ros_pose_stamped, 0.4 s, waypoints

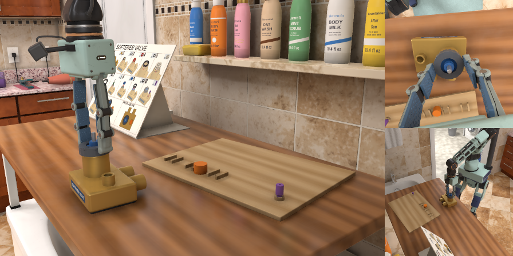R 452 42 111, 1 1 -100, 24 97 1, 58. Base. Camera -39 -463 302, 83 49 -25, 50 -86 -2
pose: {position: {x: 0.4521, y: 0.0421, z: 0.1110}, orientation: {x: 0.120, y: 0.993, z: 0.003, w: 0.005}}
gripper: {position: 0.0581}
base: {forward: 0.0000, left: 0.0000, turn_left: 0.000}

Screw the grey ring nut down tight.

pose: {position: {x: 0.4517, y: 0.0427, z: 0.1105}, orientation: {x: 0.123, y: 0.992, z: 0.003, w: 0.005}}
gripper: {position: 0.0702}
base: {forward: -0.0006, left: 0.0000, turn_left: 0.000}
